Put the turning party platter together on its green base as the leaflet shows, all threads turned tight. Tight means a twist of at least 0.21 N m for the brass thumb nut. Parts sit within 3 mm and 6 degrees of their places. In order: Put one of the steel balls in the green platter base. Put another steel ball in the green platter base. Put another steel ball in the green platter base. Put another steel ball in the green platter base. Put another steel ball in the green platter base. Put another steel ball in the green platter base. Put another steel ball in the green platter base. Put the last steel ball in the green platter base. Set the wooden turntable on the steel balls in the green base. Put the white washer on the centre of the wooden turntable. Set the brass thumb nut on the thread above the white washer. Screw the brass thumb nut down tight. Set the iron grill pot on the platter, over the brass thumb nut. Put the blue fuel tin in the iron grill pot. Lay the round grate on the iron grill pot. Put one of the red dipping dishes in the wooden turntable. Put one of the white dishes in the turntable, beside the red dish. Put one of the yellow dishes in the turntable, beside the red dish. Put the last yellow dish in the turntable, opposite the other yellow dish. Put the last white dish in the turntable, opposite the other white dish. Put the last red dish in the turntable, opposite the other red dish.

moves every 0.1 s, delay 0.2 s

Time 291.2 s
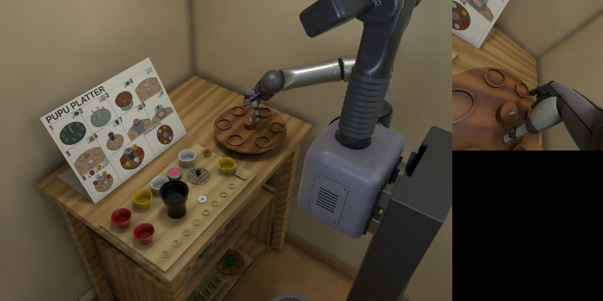C543 R522717529499600500459500591059t513490603i513586605m505536563r491534555e606654498

hold
R495501489500499500500t500507501i500495500
R489504479500498500500t500512498i500488492
R481507463500496500500t500515491i500490491
R475510452500494500500t500513487i500493487
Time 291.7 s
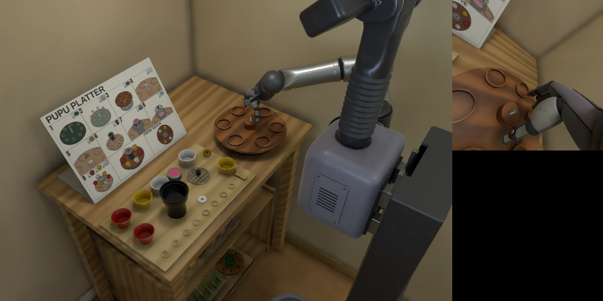C543 R521717527499600500458500591049t513496604i513579606m505537563r491534555e605654498

R470513442500493500500t500510489i500493490
R468514437500492500500t500503498i500499499
R467515434500492500500t500509500i501490498m500500498r500500499e461513507
R467515433500492500500t500502498i500498498m500500499r500500501e456516505
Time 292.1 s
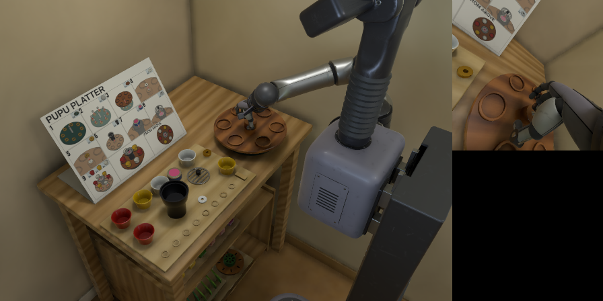C543 R511721509499600500451500587030t513510593i513569594m505537563r491534555e597656500

R466515433500491500500t500500497i500499497e451519502
R466514433500491500500t500499498i500501499m500500501r500500501
R466514433500491500500t500503499i501495499
R466515433500491500500t501511498i502488497m500500498r500500497
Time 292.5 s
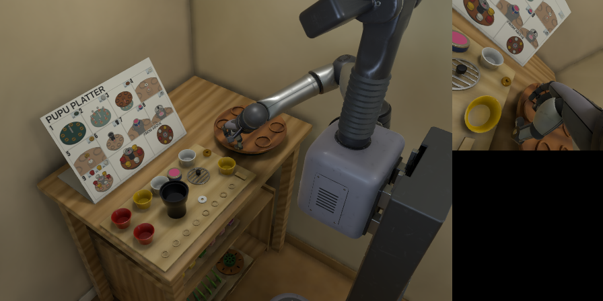C543 R502725491499600500444499583027t513512591i513566592m505537562r491534556e583661502

R466515433500491500500t500502499i500498499m500499500r500500499e441521486
R466516433500492500500t500498500i499504501m500500501e441522481
R468516435500492499500r500500501e444523477
R470517441500494500500r500500501
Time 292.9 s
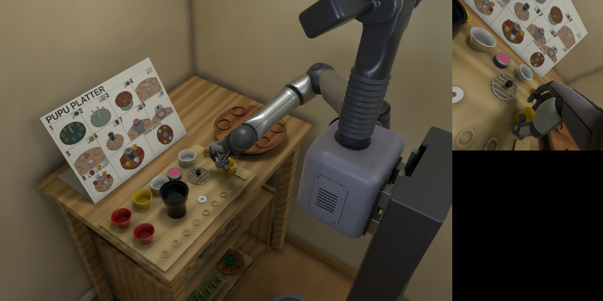C543 R490731468500600500436500577021t513516590i514563591m505536562r491534555e564667499

R477518453500495500500
R484517467
R491513480500498500500
hold
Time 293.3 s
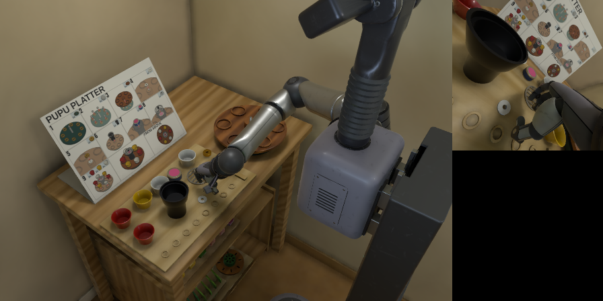C543 R483737454500600500432500573024t513514590i513565592m505537563r491534555e550673491

hold
hold
hold
hold
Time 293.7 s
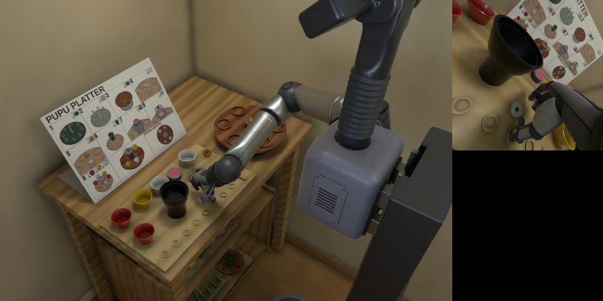C543 R482738453500600500432500573024t513514590i513565592m505537563r491534555e548674490

hold
R500500500
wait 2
R500507500t501504500i501496500
R500513500i501495500
R500515499i501495500
R500513499t500502500i500495500
R500508499t500502500i500495500
